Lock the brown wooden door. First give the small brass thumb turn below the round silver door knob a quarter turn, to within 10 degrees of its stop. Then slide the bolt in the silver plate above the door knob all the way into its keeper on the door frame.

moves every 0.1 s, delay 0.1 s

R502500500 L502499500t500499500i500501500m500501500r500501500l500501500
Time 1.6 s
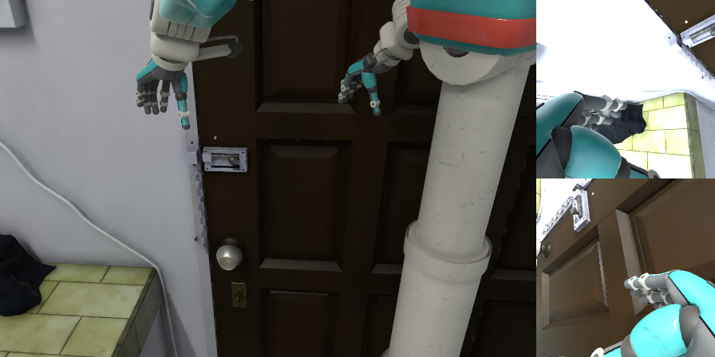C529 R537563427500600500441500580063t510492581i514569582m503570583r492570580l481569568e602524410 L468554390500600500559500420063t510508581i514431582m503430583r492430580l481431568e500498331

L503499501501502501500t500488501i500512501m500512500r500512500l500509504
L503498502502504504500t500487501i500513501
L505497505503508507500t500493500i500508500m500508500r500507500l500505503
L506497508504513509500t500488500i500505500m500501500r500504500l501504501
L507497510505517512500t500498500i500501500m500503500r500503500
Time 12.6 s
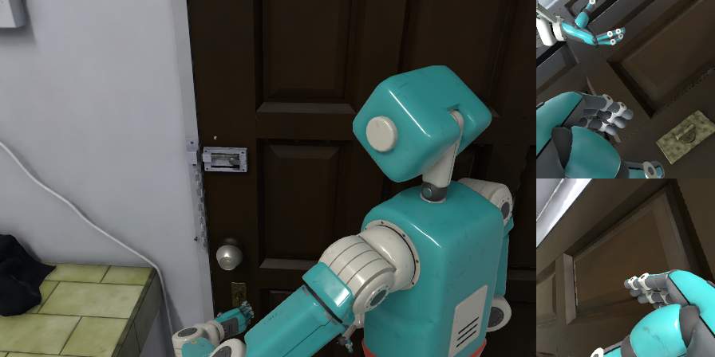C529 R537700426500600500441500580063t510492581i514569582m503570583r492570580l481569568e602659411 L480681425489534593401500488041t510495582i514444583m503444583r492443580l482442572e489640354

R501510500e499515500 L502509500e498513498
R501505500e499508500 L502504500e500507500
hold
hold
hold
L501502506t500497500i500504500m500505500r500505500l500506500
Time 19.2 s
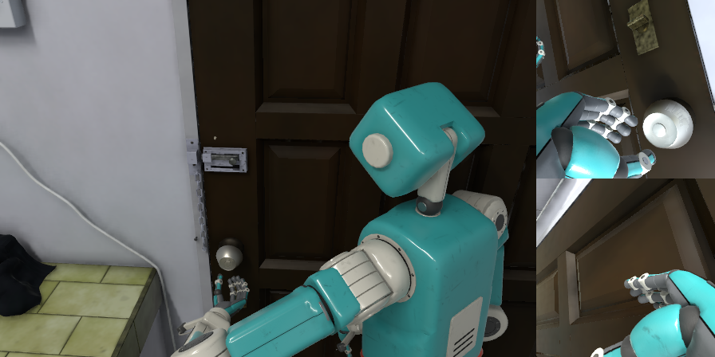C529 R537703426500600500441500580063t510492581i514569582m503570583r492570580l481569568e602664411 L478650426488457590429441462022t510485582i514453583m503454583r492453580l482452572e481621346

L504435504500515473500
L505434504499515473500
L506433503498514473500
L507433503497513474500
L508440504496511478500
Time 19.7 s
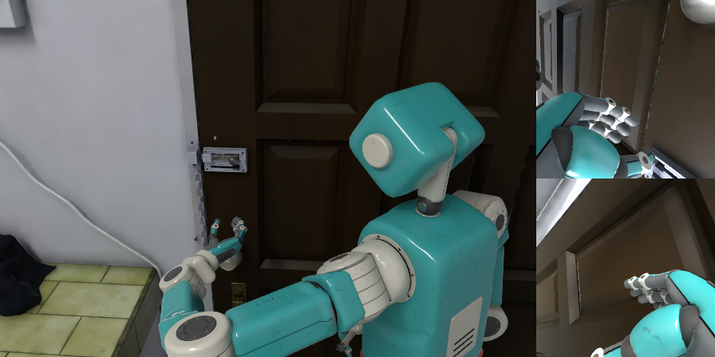C529 R537703427500600500441500580063t510492581i514569582m503570583r492570580l481569568e602664411 L480613428492465593402486486021t510485582i514453583m503454583r492453580l482452572e481613344

L507450506496509482500
L506464507497505489500
L504477508499502494500
L503489505
L502496502500501499500
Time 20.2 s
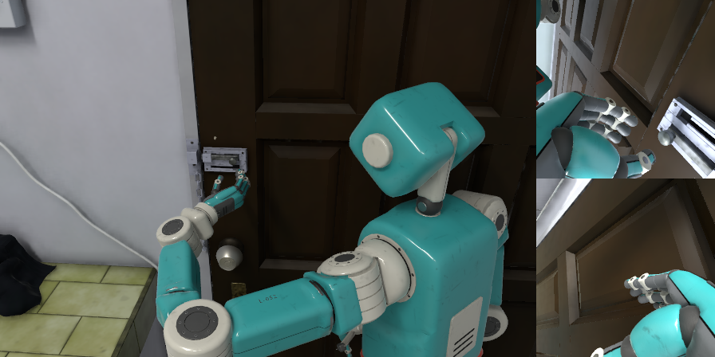C529 R537703427500600500441500580063t510492581i514569582m503570583r492570580l481569568e602664411 L482599431494469595400500493021t510485582i514453583m503454583r492453580l482452572e479612347

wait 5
L501500499
hold
L501500500
hold
hold
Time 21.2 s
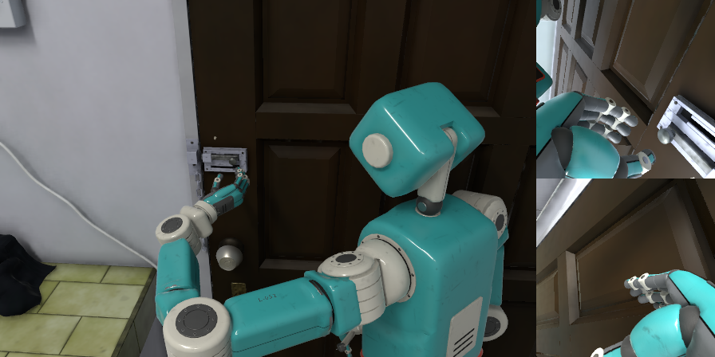C529 R537703427500600500441500580063t510492581i514569582m503570583r492570580l481569568e602664411 L481599432494469595400500494021t510485582i514453583m503454583r492453580l482452572e479612347

hold
L503497506
L503495513
L503494519
L503495520
L502496516
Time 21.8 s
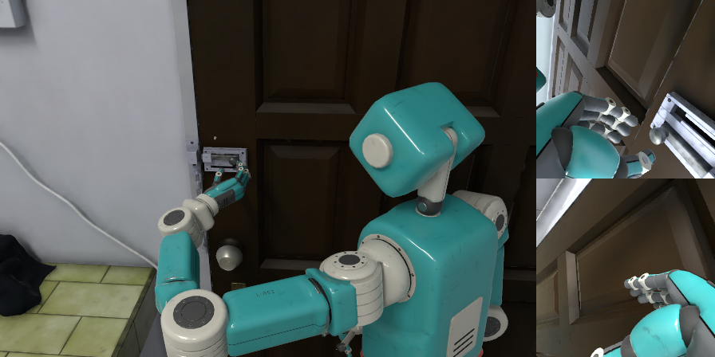C529 R537703427500600500441500580063t510492581i514569582m503570583r492570580l481569568e602664411 L482598437494469595400500494021t510485582i514453583m503454583r492453580l482452572e477611353

L500498511
L495499506
L491500503
L489500501
L487500501i500504499
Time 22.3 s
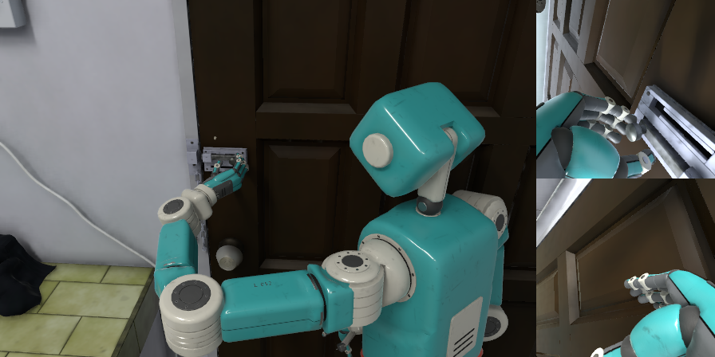C529 R538702426500600500441500580063t510492581i514569582m503570583r492570580l481569568e602664411 L479597442495469595400500494027t510485582i515447583m502448584r492453580l482452572e476610358

L486500502i499508499e499494505
L485500502i499512499m501509498e498493506
L486500501i499515498m501511497
L488500501i499516498m501513497
Li499518497m501514496
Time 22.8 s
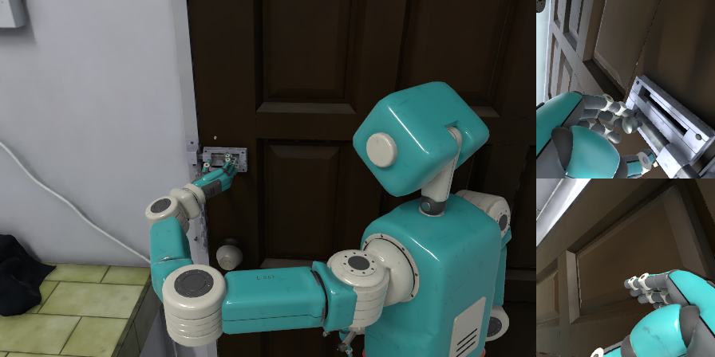C529 R538703427500600500441500580063t510492581i514569582m503570583r492570580l481569568e602664411 L474597442495469595400500495029t510485582i515445583m502446584r492453580l482452572e475608360

L494500500i498518497m501514496
Li498518497m501513496
Li498519496m501513496
Li499519496m501514496
Li499520495
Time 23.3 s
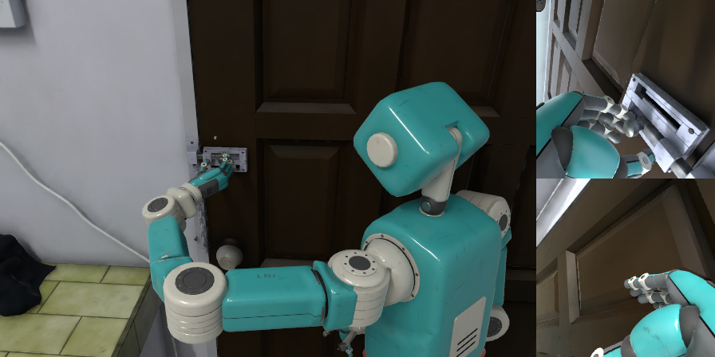C529 R538702427500600500441500580063t510492581i514569582m503570583r492570580l481569568e602664411 L474597442496469595400499495025t510485582i514448583m502451583r492453580l482452572e475608360

Li499521495m502514496
L497500499t500514500i499507499m502500498r500486500l500487499
L502500498t500515500i499504499m502496498r500485500l500486499
L505500495i499502500m502494498r500488500
Re502500500 L507499489i499500500m502494499e503495487
L507498480i499498500m500493500e505495482
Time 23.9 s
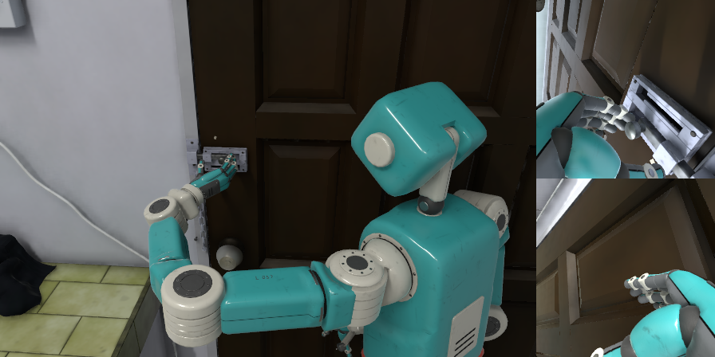C529 R537703427501600500440501580063t510492581i514569582m503570583r492570580l481569568e602663411 L475597441494469595400500494042t510499582i513450583m504445581r492439580l482438571e476608357

L505498473i500493500m499494501r500499500e506500478
L502499471i501491500m498495501e507503477
L500500471i501492500
L499500474
L500499480
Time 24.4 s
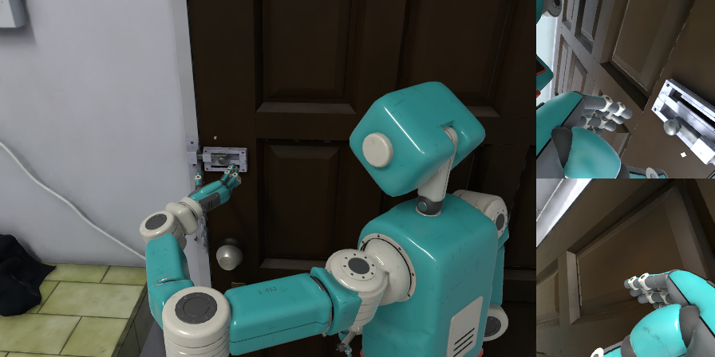C529 R537703426500600500441500580063t510492581i514569582m503570583r492570580l481569568e602663411 L475597427494469595400500494051t510500582i513440583m503439582r492438581l482438571e480609345

L501499488
L502499495
hold
hold
hold
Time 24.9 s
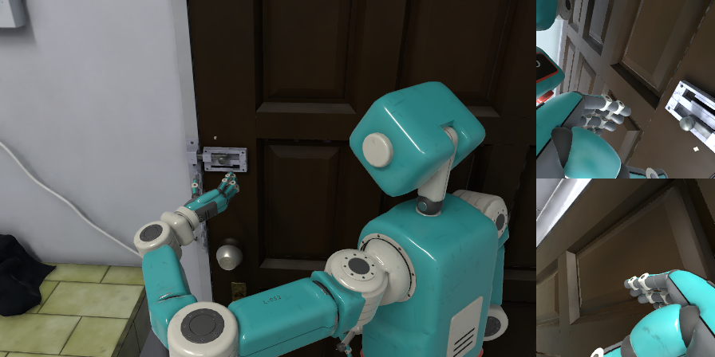C529 R537703427500600500441500580063t510492581i514569582m503570583r492570580l481569568e602663411 L475597423494469595400500494051t510500582i513439583m503439582r492438581l482438571e482609343

hold
hold
hold
hold
hold
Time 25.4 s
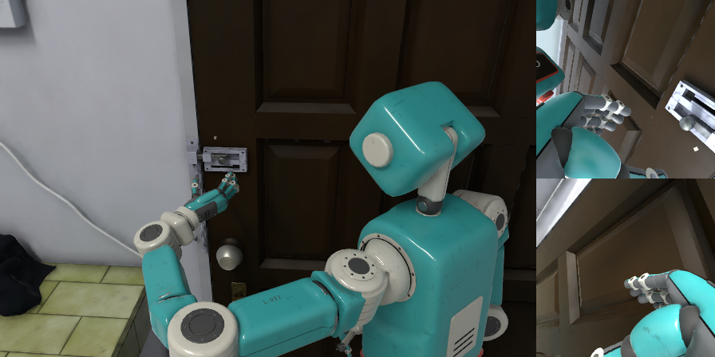C529 R537703427500600500441500580063t510492581i514569582m503570583r492570580l481569568e602663411 L475597423494469595400500494051t510500582i513439583m503439582r492438581l482438571e482609343

hold
hold
hold
hold
hold
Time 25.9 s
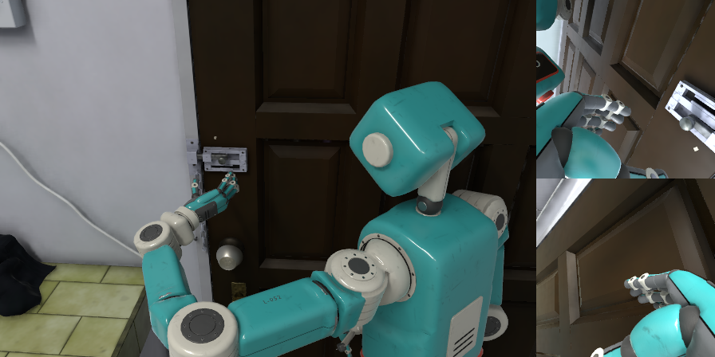C529 R537703427500600500441500580063t510492581i514569582m503570583r492570580l481569568e602663411 L475597423494469595400500494051t510500582i513439583m503439582r492438581l482438571e482609343

done
